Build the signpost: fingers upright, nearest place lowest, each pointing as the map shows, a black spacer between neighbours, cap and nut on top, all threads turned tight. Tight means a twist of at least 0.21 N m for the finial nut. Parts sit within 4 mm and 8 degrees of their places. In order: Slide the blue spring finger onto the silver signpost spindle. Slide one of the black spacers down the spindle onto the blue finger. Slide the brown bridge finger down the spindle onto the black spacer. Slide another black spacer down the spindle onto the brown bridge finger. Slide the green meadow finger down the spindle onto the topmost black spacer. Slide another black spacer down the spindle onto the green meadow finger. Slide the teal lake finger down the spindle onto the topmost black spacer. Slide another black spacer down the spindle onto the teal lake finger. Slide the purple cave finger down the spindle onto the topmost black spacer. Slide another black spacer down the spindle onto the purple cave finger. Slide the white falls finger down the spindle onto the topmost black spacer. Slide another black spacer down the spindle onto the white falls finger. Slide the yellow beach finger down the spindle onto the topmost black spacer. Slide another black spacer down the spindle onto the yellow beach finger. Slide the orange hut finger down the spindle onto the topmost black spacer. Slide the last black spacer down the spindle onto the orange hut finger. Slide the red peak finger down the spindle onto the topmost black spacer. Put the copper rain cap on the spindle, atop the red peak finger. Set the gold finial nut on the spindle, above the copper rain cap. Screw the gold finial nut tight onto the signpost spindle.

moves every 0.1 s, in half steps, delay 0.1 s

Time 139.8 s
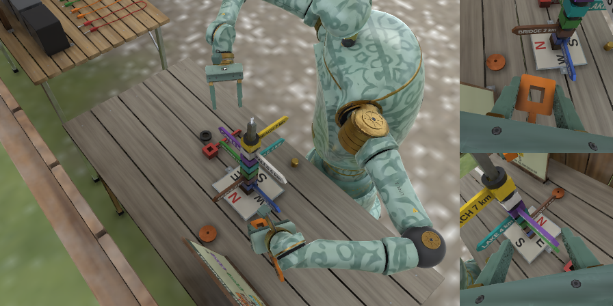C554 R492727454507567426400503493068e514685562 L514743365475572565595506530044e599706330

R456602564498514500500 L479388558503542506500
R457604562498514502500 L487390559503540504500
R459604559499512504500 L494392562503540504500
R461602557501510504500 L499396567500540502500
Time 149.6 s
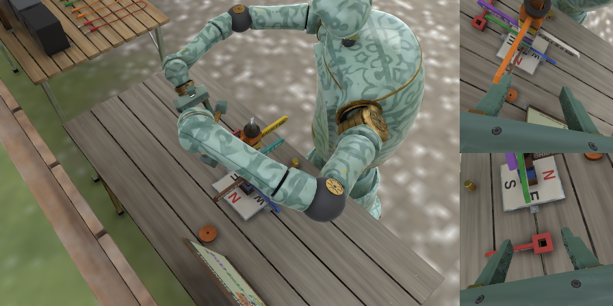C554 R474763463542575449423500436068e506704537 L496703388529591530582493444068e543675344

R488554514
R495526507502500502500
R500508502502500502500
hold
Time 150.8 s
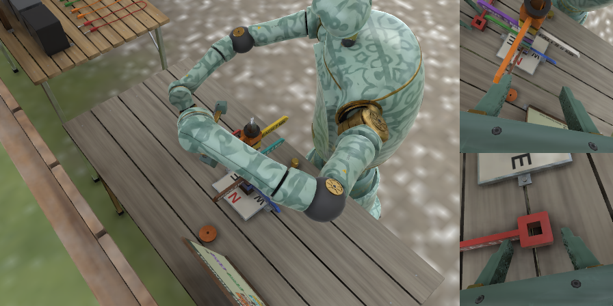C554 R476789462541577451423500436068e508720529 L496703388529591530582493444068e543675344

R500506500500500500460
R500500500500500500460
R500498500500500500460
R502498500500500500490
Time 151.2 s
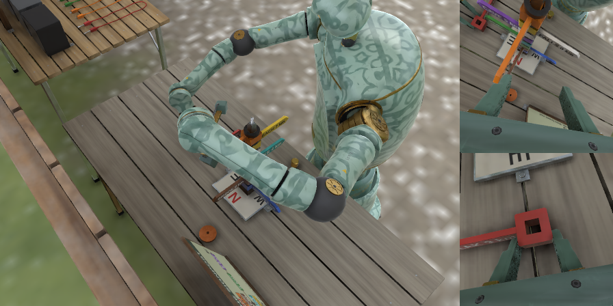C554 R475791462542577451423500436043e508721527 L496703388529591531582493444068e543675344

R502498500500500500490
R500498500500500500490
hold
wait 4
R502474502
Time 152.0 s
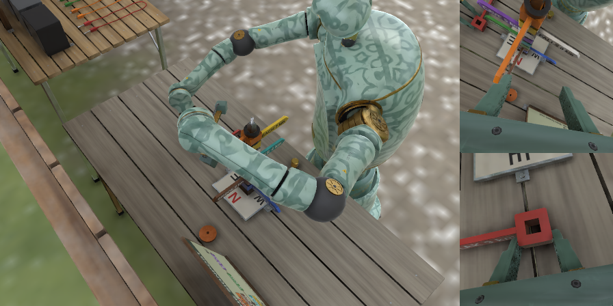C554 R475791462542577451423500436043e508721527 L496703388529591531582493444068e543675344

R500446502
R499416508500506498500
R501396516499512496500e493436558
R501388530501522494500
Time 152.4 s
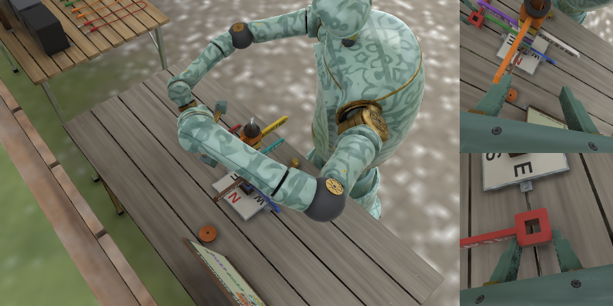C554 R475780463541576450422500437043e507715533 L496703388529591531582493444068e543675344

R503392542503532491500
R506398550505540491500
R511400553505544491500
R517400554507544491500
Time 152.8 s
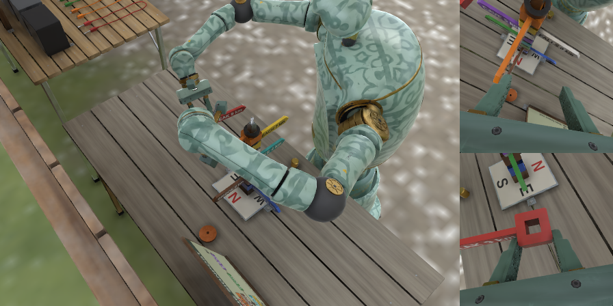C554 R475757471532576443410505457043e509701551 L496703388529591531582493444068e543675344

R523402553509542490500
R524402557509542492500
R523400563507542493500e556440570
R520404570501538494500e562450567
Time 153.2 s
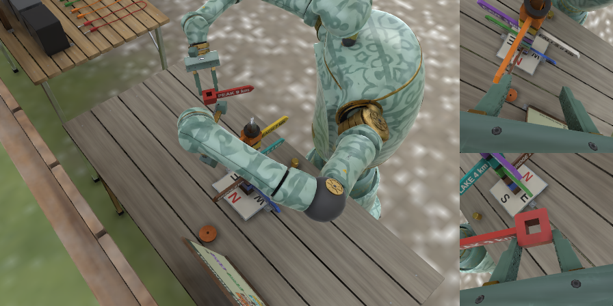C554 R479735483516578440401512490043e518689570 L496703388529591531582493444068e543675344

R516412570497534496500
R512432559497524496500
R507454541498514498500
R501476520498506498500
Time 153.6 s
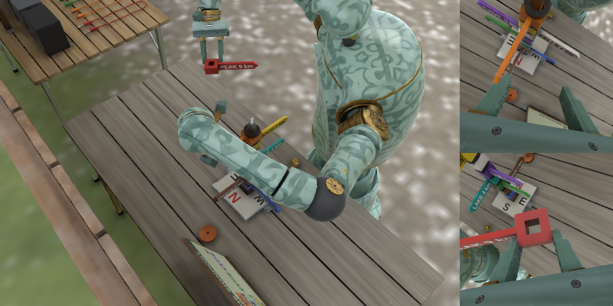C554 R483717497503577437402515514043e531681583 L496703389529591531582493444068e543675344

hold
R500500500500500500500
hold
B499500501
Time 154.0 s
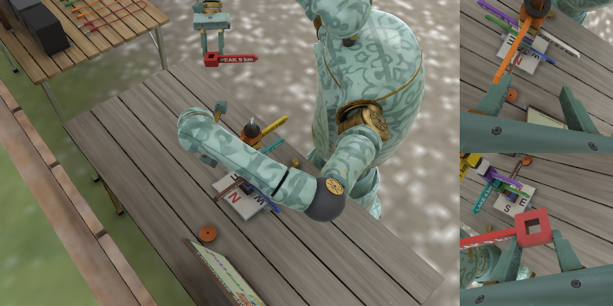C554 R483714499501577436403516517043e533680585 L496703388529591531582493444068e543675344

B494502509
B484504525
B473507541
B464509554
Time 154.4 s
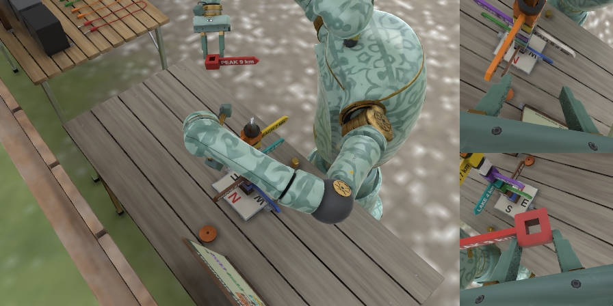C554 R484715495504577436402516514043e532680581 L501703384528591531584492446068e550675341

B458510562
B456510564
B459509561
B464508553
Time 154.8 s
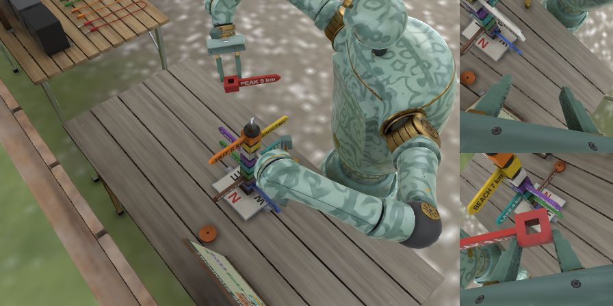C554 R500714468515577438401516496043e531680562 L536703362522591536592493462068e591675329

B473507541
B484505524
hold
hold
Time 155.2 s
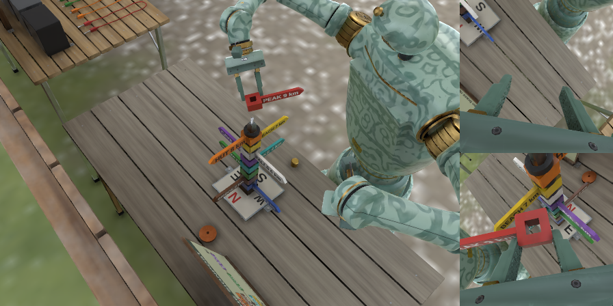C554 R513714451522577440403515484043e532680548 L563702351517591539596493474068e621675325

hold
hold
hold
hold
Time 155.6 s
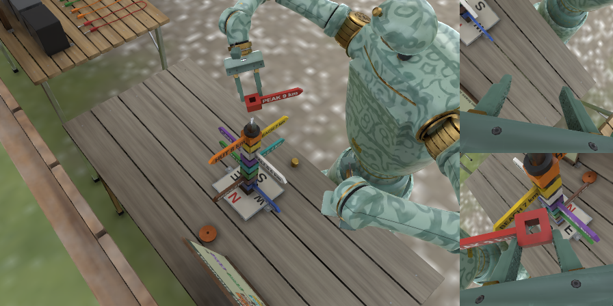C554 R512714451523577440403516484043e532680548 L562703351517591538596493474068e621675325

hold
R497478494501510504500
R494456487500524510500
R491432479501536516500
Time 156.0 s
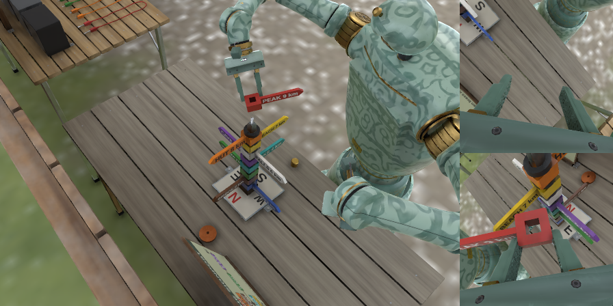C554 R512712451520577440402515487043e532679548 L562703351517591538596493474068e621675325

R487416472501546516500
R490410463499554516500
R496416454494556515500
R503430447494556511500
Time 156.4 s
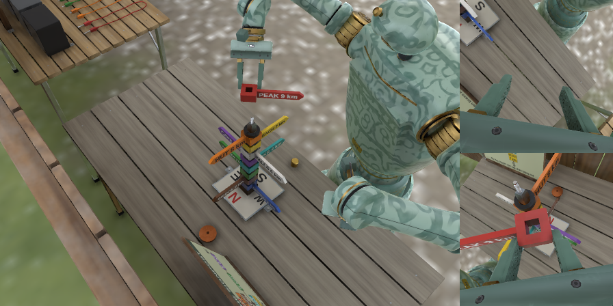C554 R509696444490578438402503520043e535668546 L562703351517591538596493474068e621675325

R508444440495558507500e521420434
R513466433498558502500
R517486432500558500500
R516516447500546498500
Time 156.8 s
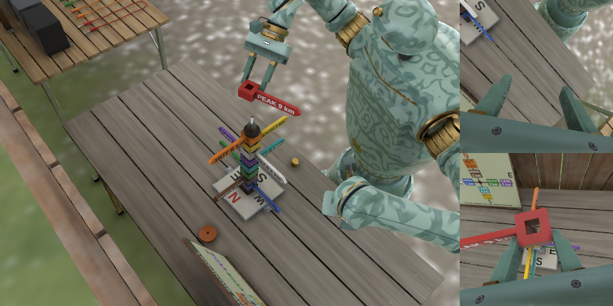C554 R511684431461576448419499559043e539652531 L562703351517591538596493474068e621675325

R513540465499532496500
R506550485499516496500
R503552495
R502548500500500500500
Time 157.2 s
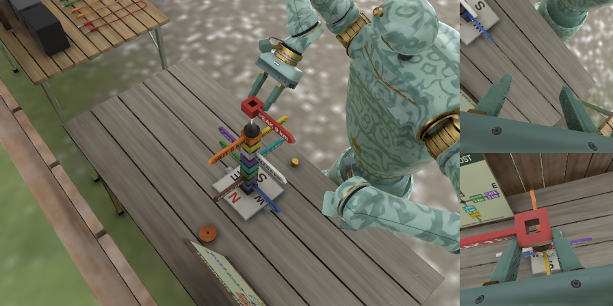C554 R513691422450577460437500578043e541646517 L562703351517591538596493474068e621675325

R502538502
R502522502
hold
hold
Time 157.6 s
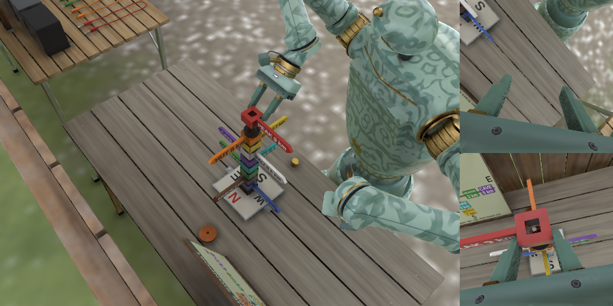C554 R513699422450577460437500578043e538649516 L562703351517591538596493474068e621675325

hold
R502510502
R502522502498500500500
R500528500
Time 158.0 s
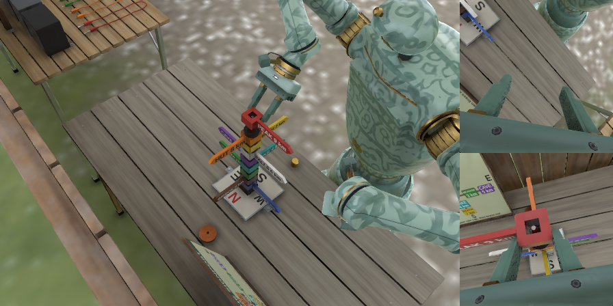C554 R513701422450577459437500577043e538650516 L563703351517591538596493474068e621675325

R500530502
R500530500
R502528500500500500525
R502516500
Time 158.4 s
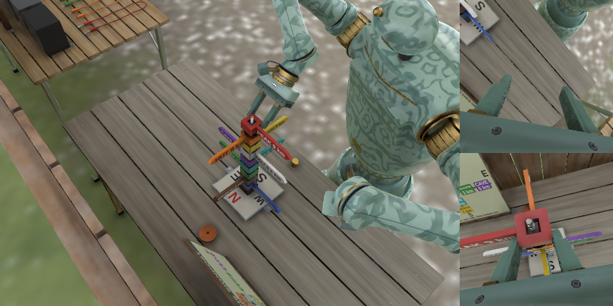C554 R513708422450576459437500578043e536652516 L563703351517591538596493474068e621675325

R500506500
R500500502
hold
hold
hold
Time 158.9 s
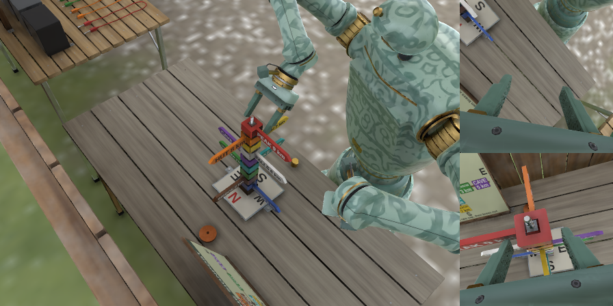C554 R513709422450576459437500578068e535653515 L562703351517591538596493474068e621675325

R514480510e514482512 L509516505512496502500
R526460522 L516536510527492506508
R535452531502500498500 L518556511539486514500
R533460541501496492482 L512572514544480521500
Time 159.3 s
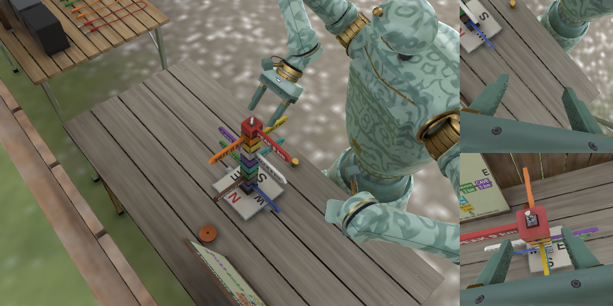C554 R517704426450576459437500578068e538650518 L564708352512585551597499478076e624681322

R524488561503490479500 L497580519543472525500
R515518581507484470500 L481582521539466526500
R505550592513480465500 L465586524532462523500
R499574593515476467500 L453590522528460520500
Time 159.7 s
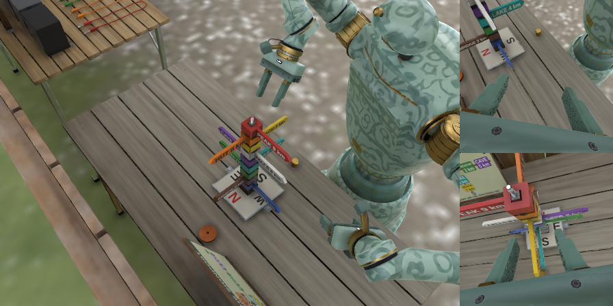C554 R521703440467584458431508572050e539653532 L562726356485566574598521502076e640696319

R500590587512474474500 L441588522523458516500
R503600579507472481500 L435588521520458513500
R509606567500470488500e507574568 L427586522518456509500e478520500
R515608554493468493500e512574563 L421584523515456508500
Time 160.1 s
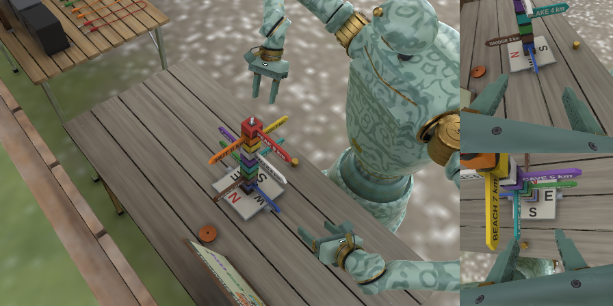C554 R522724458491591460420517557050e537669550 L549745361455549575589527535076e644703319

R525608539486466498500e515576556 L413576524513454504500
R534610525480464501500e518574548 L407572523512452500500e469522499
R547606504481460505500 L401562524510452496500e429546512
R559600486483458509500 L395554525509452494500e415538516
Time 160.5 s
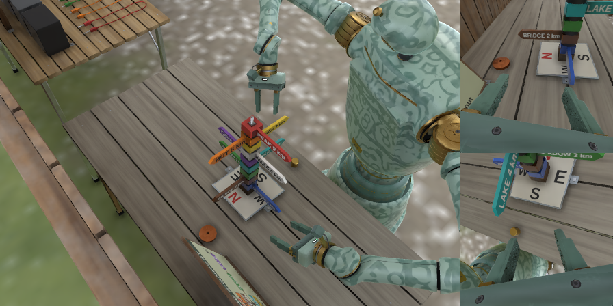C554 R528748465504586448408523531050e540685562 L529761365431542559571523566076e634709320

R567586467486460514500 L391542526509452490500
R573572451491462520500 L390530524508452487500
R574558443496464523500 L390518524508452485500
R569546442498468523500 L392512524505454483500
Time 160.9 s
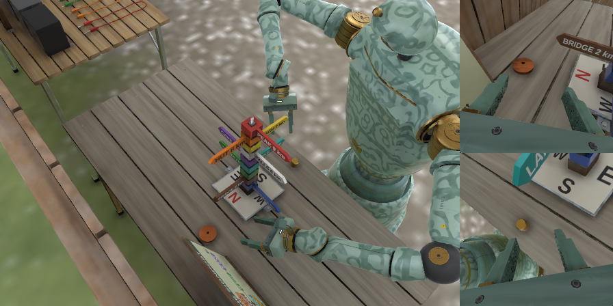C554 R543767457510582444401512500050e535695557 L506770371418544536545512589076e613713324

R553530451499478518500 L396504521505456483500
R535516466500486512500 L406500522505458483500
R517506483 L428496518504468487500
R505500495500498502500 L451494512503478491500
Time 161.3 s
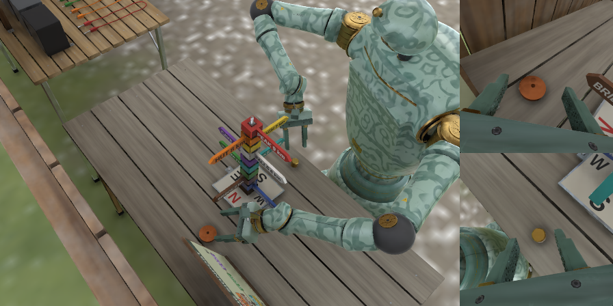C554 R553773448509583445401501484050e526701542 L484771375416553513517502599076e587705338

L475494506
L492494503500496500500
R500500500
L500498500
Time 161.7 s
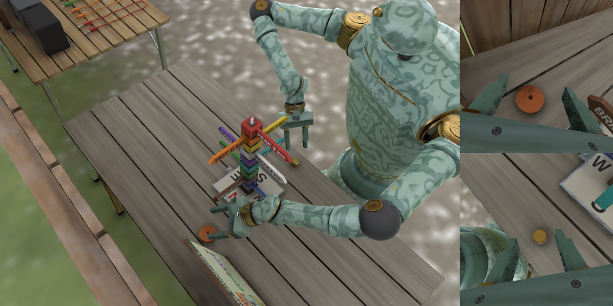C554 R554773448509583445401500484050e526701541 L480771376417555508509500600076e580702345

hold
L498502502
L488518502
L476536504
